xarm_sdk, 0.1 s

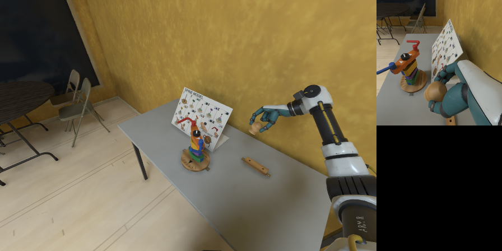R 503 -451 311, -9 56 -82, 99 17 0, 38, tips 15 20 124, 24 73 126, 7 73 125, -10 42 56, -22 42 51. Base. Camera 84 -27 721, 76 -19 -63, -24 -97 0
arm.set_servo_cartesian([503.0, -451.2, 310.8, 179.8, -34.7, 99.9])
arm.set_gripper_position(338)
arm.move_thumb(15.3, 19.7, 124.3)
arm.move_index(24.0, 72.5, 125.6)
arm.move_middle(6.6, 73.2, 125.2)
arm.move_ring(-10.3, 42.2, 55.8)
arm.move_little(-22.0, 42.3, 50.8)
base.move(0.0, 0.0, 0.0)

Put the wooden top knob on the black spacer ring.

arm.set_servo_cartesian([511.3, -446.9, 301.7, 178.1, -32.6, 103.9])
arm.set_gripper_position(208)
arm.move_thumb(16.3, 33.3, 122.1)
arm.move_index(23.0, 65.5, 124.2)
arm.move_middle(6.4, 66.7, 123.9)
arm.move_ring(-10.5, 42.4, 55.6)
arm.move_little(-21.6, 42.3, 50.7)
base.move(0.1, 0.0, 0.0)
